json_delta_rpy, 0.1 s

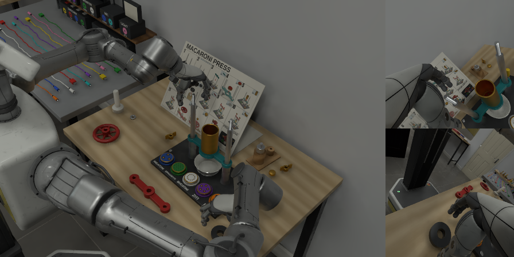R 433 -392 812, 0 0 -100, -36 93 0, 85, tips 10 0 134, 25 101 135, 7 101 135, -11 43 71. L 602 -83 1043, 1 0 -100, -97 25 -1, 72, tips 11 -7 134, 25 -95 136, 6 -94 136, -11 -44 70. Base. Camera -135 -847 1869, 52 53 -67, 73 -68 2

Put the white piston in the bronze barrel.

{"left": {"position": {"x": -1.1, "y": 22.6, "z": -3.5}, "rotation": {"roll": 0.1, "pitch": 0.1, "yaw": -2.1}}}
